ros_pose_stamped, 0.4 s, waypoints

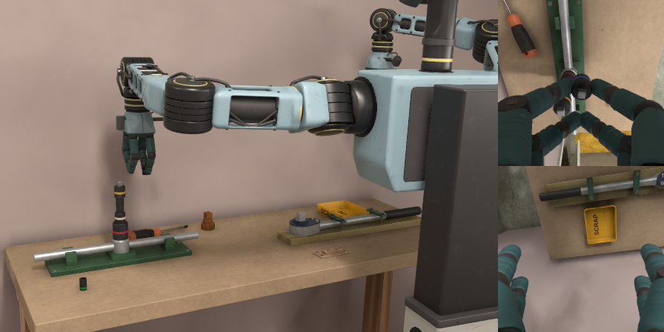R 539 -182 366, 0 0 -100, 0 100 0, 112, tips 19 -66 131, 19 66 131, -19 66 131, -19 -66 131. L 389 548 232, -1 0 -100, -100 -7 1, 13, tips 19 15 130, 19 -14 130, -19 -6 127, -19 5 127. Base. Camera -997 817 568, 91 -36 -23, -36 -93 3
right_pose: {position: {x: 0.5389, y: -0.1821, z: 0.3658}, orientation: {x: 0.000, y: -1.000, z: 0.000, w: 0.000}}
right_gripper: {position: 0.1117}
right_thumb: {thumb_x: 0.0186, thumb_y: -0.0659, thumb_z: 0.1311}
right_index: {index_x: 0.0186, index_y: 0.0657, index_z: 0.1312}
right_middle: {middle_x: -0.0186, middle_y: 0.0657, middle_z: 0.1312}
right_ring: {ring_x: -0.0186, ring_y: -0.0657, ring_z: 0.1312}
left_pose: {position: {x: 0.3894, y: 0.5479, z: 0.2325}, orientation: {x: 0.731, y: -0.682, z: -0.003, w: 0.004}}
left_gripper: {position: 0.0127}
left_thumb: {thumb_x: 0.0187, thumb_y: 0.0149, thumb_z: 0.1299}
left_index: {index_x: 0.0186, index_y: -0.0140, index_z: 0.1302}
left_middle: {middle_x: -0.0186, middle_y: -0.0057, middle_z: 0.1271}
left_ring: {ring_x: -0.0186, ring_y: 0.0052, ring_z: 0.1272}
base: {forward: 0.0000, left: 0.0000, turn_left: 0.000}

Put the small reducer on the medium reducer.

right_pose: {position: {x: 0.5391, y: -0.1820, z: 0.3657}, orientation: {x: 0.000, y: -1.000, z: 0.000, w: 0.001}}
left_pose: {position: {x: 0.4113, y: 0.6053, z: 0.2205}, orientation: {x: 0.780, y: -0.626, z: -0.011, w: 0.004}}
left_gripper: {position: 0.0000}
left_thumb: {thumb_x: 0.0187, thumb_y: -0.0007, thumb_z: 0.1231}
left_index: {index_x: 0.0186, index_y: 0.0100, index_z: 0.1182}
left_middle: {middle_x: -0.0186, middle_y: 0.0081, middle_z: 0.1198}
left_ring: {ring_x: -0.0186, ring_y: -0.0085, ring_z: 0.1199}
base: {forward: 0.0000, left: -0.0001, turn_left: 0.000}
